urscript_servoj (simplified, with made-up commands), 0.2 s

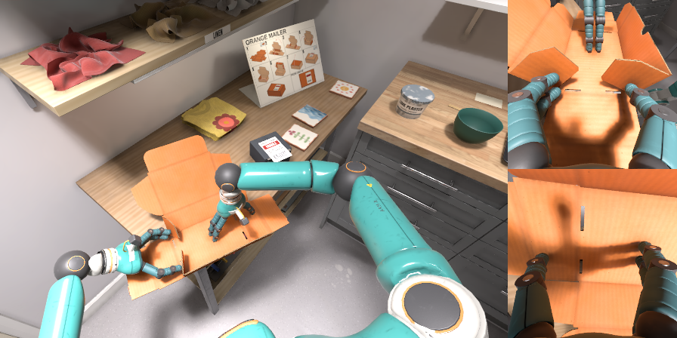R joints 74 47 -65 90 75 -85 -38, 503 -157 817, 1 0 -100, -9 100 0, 126, tips 0 -75 146, 12 74 147, -12 74 147. L joints 45 27 -18 78 88 -79 20, 505 44 839, -4 -84 -53, -100 5 -1, 96, tips 0 58 145, 12 -55 147, -12 -55 146. Torso joints 465. Base. Camera 105 20 1582, 55 -35 -76, -52 -86 2
right: servoj([1.2986, 0.8186, -1.1407, 1.5651, 1.3007, -1.4821, -0.6642])
right: rq_move(0)
right: set_thumb([0.000, -0.075, 0.146])
right: set_index([0.012, 0.074, 0.147])
right: set_middle([-0.012, 0.074, 0.147])
left: servoj([0.7859, 0.4690, -0.3114, 1.3677, 1.5358, -1.3734, 0.3534])
left: rq_move(61)
left: set_thumb([0.000, 0.058, 0.145])
left: set_index([0.012, -0.055, 0.147])
left: set_middle([-0.012, -0.055, 0.146])
set_torso([0.465])
set_base([0.000, 0.000, 0.0000])

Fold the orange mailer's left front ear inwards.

right: servoj([1.3011, 0.8068, -1.1538, 1.5580, 1.2855, -1.4877, -0.6525])
right: set_thumb([0.000, -0.074, 0.146])
right: set_index([0.012, 0.072, 0.148])
right: set_middle([-0.012, 0.073, 0.148])
left: servoj([0.8015, 0.4140, -0.3511, 1.3893, 1.4827, -1.3240, 0.4117])
left: rq_move(63)
left: set_thumb([0.000, 0.056, 0.146])
set_base([0.000, 0.000, -0.0001])
